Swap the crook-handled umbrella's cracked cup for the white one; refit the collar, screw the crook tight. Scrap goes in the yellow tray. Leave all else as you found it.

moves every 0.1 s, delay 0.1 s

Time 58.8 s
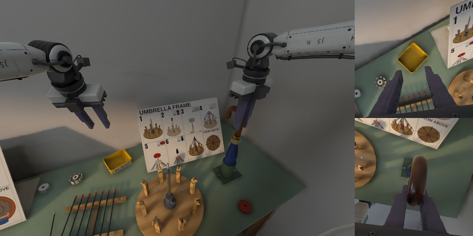C534 R556583358500600500583500555022e601503300 L430582358498594533600500506044e420512261

R500496500500456500500
R500497500500455500500
R500497500500455500500
R500497500500455500500
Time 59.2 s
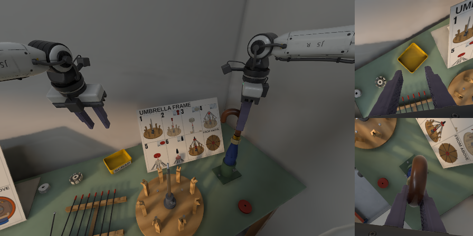C534 R556584359500600500537500593022e603507301 L430582358498594533600500506044e420512261

R500497500500455500500
R500497500500455500500
R500497499500455500500
R500497499500455500500
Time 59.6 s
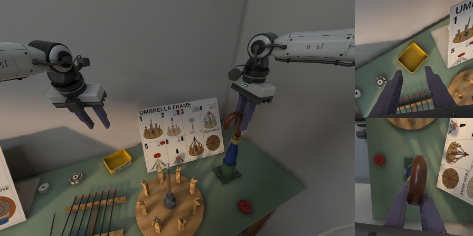C534 R556583359500600500461500592022e604509301 L430582358498594533600500506044e420512261

R500498499500455500500
R500498499500455500500
R500501499500455500500
R500500500500455500500
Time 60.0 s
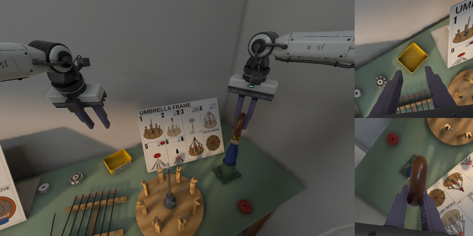C533 R556583359500600500411500546022e605511302 L430582358498594533600500506044e420512262

R500499500500455499500
R500499499500456499500
R500499499500460500500
R500498500499466500500
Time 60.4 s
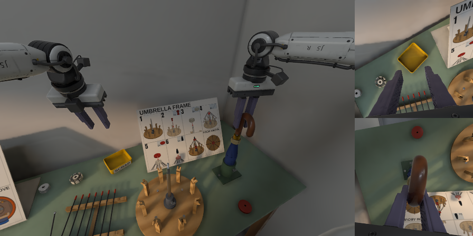C533 R556582359500600500401500488022e605513302 L430582358498594533600500506044e420512262

R500497500499477500500
R500498500500490500500
hold
hold
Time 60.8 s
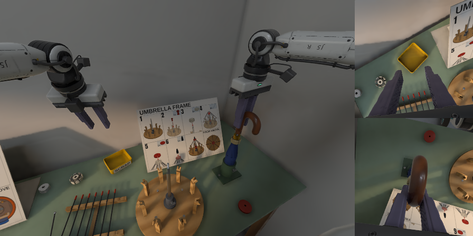C533 R556581359500600500411500454022e605513302 L430582358498594533600500506044e420512262

R500497499
R500493499
R498493496
R494494491
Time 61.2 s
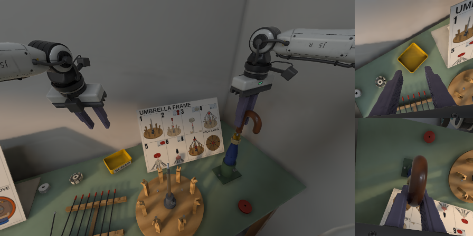C533 R556580359500600500411500454022e605513302 L430582358498594533600500506044e420512261

R488494482
R484494474
R481495471
R481497471
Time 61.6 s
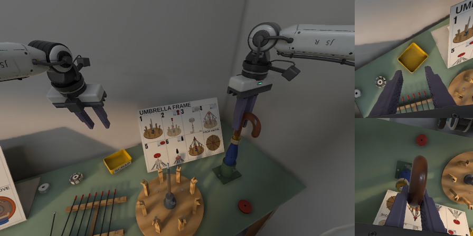C533 R550577350500600501411500454022e607512300 L430582358498594533600500506044e420512262

R486498479
R491499487
R496499494
hold
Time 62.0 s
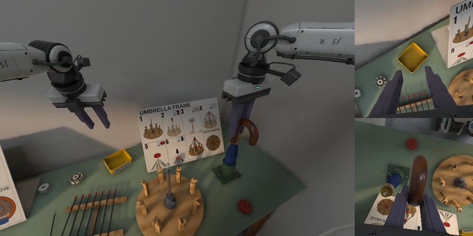C533 R544577341500600500411500454022e607510299 L430582358498594533600500506044e420512262

R500500500
hold
hold
B499500494
B497500484
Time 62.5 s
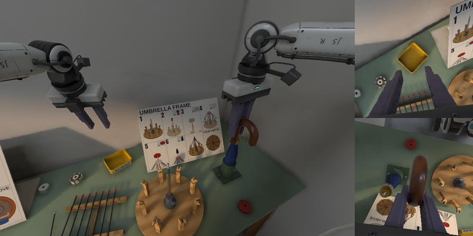C533 R544577341500600500411500454022e607510299 L430582358498594533600500506044e420512261

B496500472
L502499500 B495500461
R501500500 B493500451
B492501442
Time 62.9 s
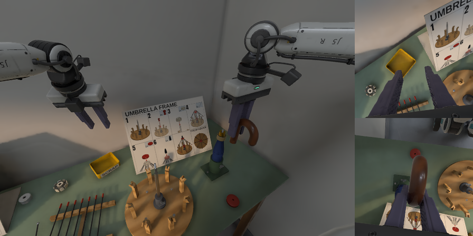C533 R544577341500600500411500454022e605510301 L430582358498594533600500506044e419512260

L501500500 B491501435
R501499500 L501500500 B491501430
B490500427
R501500500 B490500425
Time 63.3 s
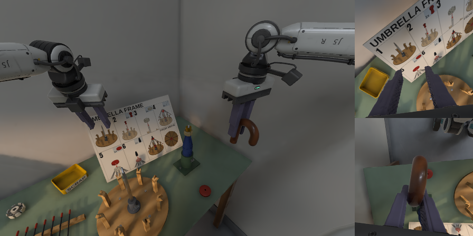C533 R545576341500600500411500454022e604510302 L430582358498594533600500506044e419512260

B490501425
B490501426
B490501430
B491501436
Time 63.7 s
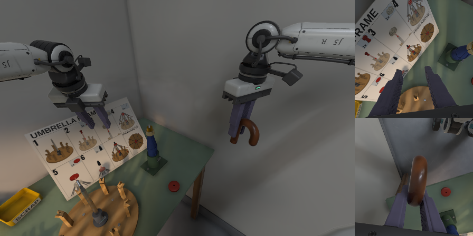C533 R545577341500600500411500454022e605511302 L430582358498594533600500506044e419512260

B492500443
B494500451
R499500500 B495500460
L499500500 B496500471
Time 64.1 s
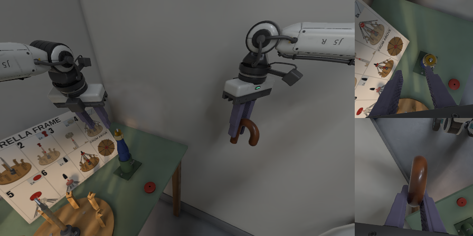C533 R545577341500600500411500454022e607511299 L430582358498594533600500506044e420512262

R498500500500500499500 L498500500 B497500483
L498500500
hold
L499500500
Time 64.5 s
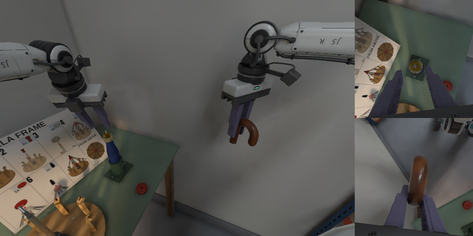C533 R544577341500600500411500454022e607510299 L430582358498594533600500506044e420512262

hold
hold
hold
L500501501
L501502505
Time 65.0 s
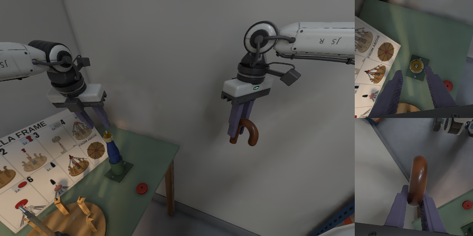C533 R544577341500600500411500454022e606510299 L430582358498594533600500506044e420512262

L503505510500501500500
L504507511
L503509510
L501512506500501500500
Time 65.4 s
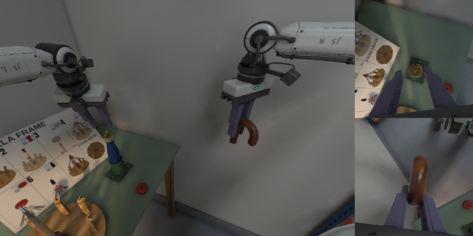C533 R544577341500600500411500454022e606510299 L430583361498594533600500505044e423516265

L501515502500502499500
L500517500
L499518500
L500515500
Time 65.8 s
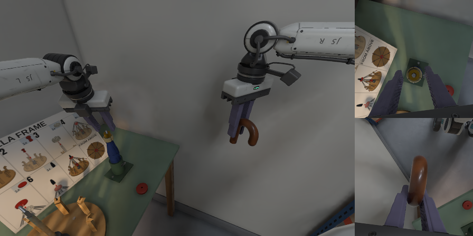C533 R544577341500600500411500454022e606510299 L431590363500594533600499503044e424520266

L500510500
L500505500499500500500
hold
L501500500500500500500
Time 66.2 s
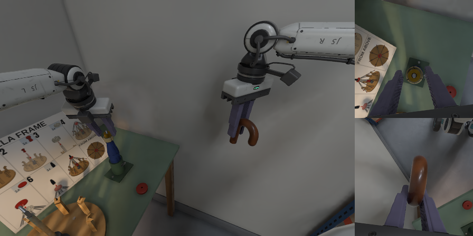C533 R544577341500600500411500454022e607510299 L431595363500595533600499503044e424523267

L500500499500500500475
hold
hold
hold
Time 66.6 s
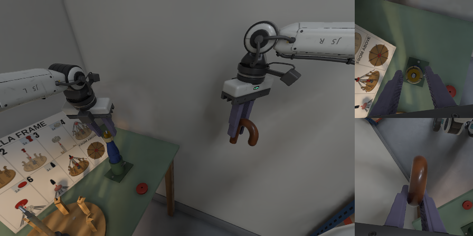C533 R544577341500600500411500454022e606510299 L431595363500595532600499503036e424523267

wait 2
L500499500
L500495500
L500490500
L500485500
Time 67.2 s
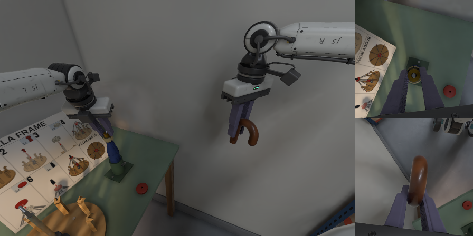C533 R544577341500600500411500454022e606510299 L431594363500595532600499503024e424522267

L500483500
L500485500
L500488501
L500493500
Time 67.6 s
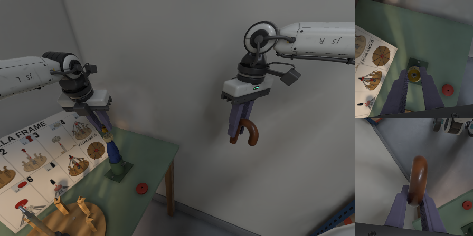C533 R544577341500600500411500454022e606510299 L431588363500595532600499503024e425520266

L500498500
hold
hold
L500500495500498501500
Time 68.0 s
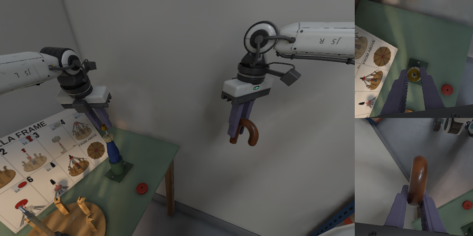C533 R544577341500600500411500454022e606510299 L431586363500595532600499503024e425520266

L500500487501496501500
L499501478500494500500
L500506471500492500500e478479482
L503517470500489500500
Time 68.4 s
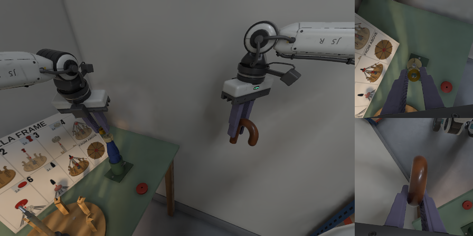C533 R544577341500600500411500454022e606510299 L431586356496594533599500511024e420513262

L506529472499488500500e489493491
L508539478499487500500e494505500
L509545484500486500500e497516506
L510548488500486500500e501522510
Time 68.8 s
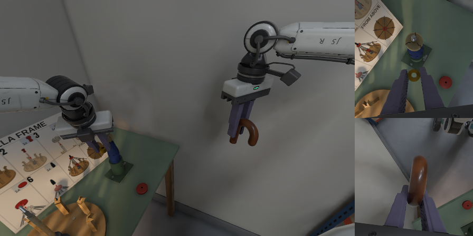C533 R544577341500600500411500454022e606510299 L434600345490594532596500529024e414510258

L511548490500486500500e504527513
L510548491500486500500e504532513
L509549491500486499500e507531512
L508547491501486499500e505532509
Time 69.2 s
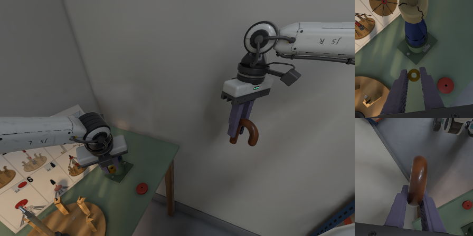C533 R544577341500600500411500454022e606510299 L438619341484594529589501546024e415522263

L508544490502486498500e503532507
L506535491503489497500e499525503
L505526493503492497500e495520499
L503521495502495497500e495519499
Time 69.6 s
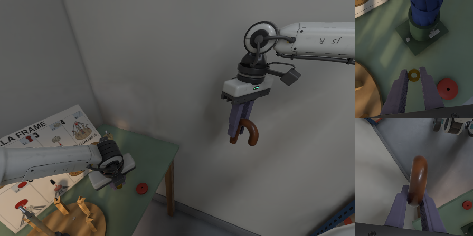C533 R544577341500600500411500454022e606510299 L441640337481594528577496564024e417535266

L501519498e500515501
L500515500
L500512500500500500521
L500507500
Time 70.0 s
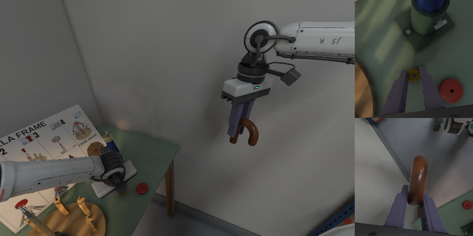C533 R544577341500600500411500454022e606510299 L442648336483594529575494566024e416542266

hold
hold
hold
hold
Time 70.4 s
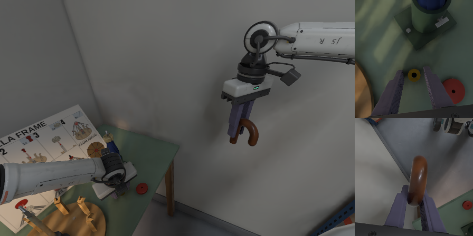C533 R544577341500600500411500454022e606510299 L442649336483594529574494566045e417543266

hold
hold
L499494500
L499487500501501501511
L498477502500503502500
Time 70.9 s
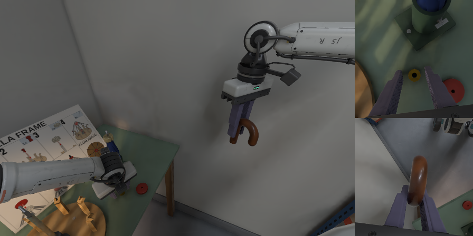C533 R544577341500600500411500454022e606510299 L441647336482594529575494566045e416542266

L497468505499505502500
L494460509500509504500
L491455512500512505500
L491452514501514504500
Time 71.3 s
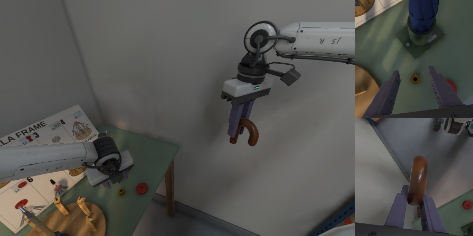C533 R544577341500600500411500454022e606510299 L440634338481593531580497560055e414534265

L492451515502515503500
L492451516502514502500
L493452517503514502500e492480490
L493453519504515502500e493483491
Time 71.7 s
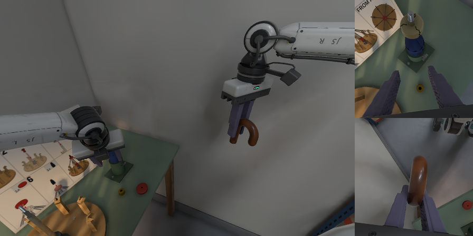C533 R544577341500600500411500454022e606510299 L436610346484591538592500538056e410523261

L493454521503514501500e495487492
L493457524503514501500
L493463526503513501500
L494475525503510500500
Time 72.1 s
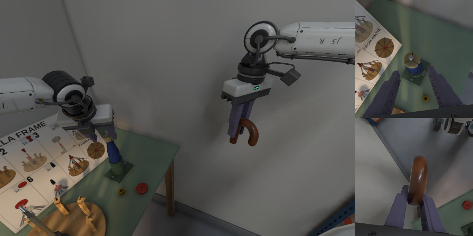C533 R544577341500600500411500454022e606510299 L433592354491589544598500520056e408518258

L496489521502508500500
L498500513502505500500
L498506506501502500500
L499515502501502500500
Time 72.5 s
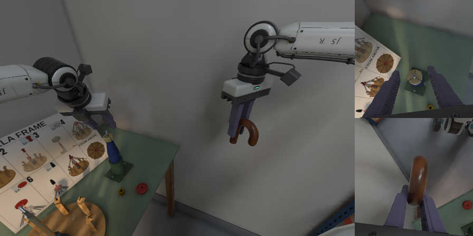C533 R544577341500600500411500454022e606510299 L431586363497588548600500507056e410520260

L500523500
L499523500501501501500
L500519500
L500514500500500500500
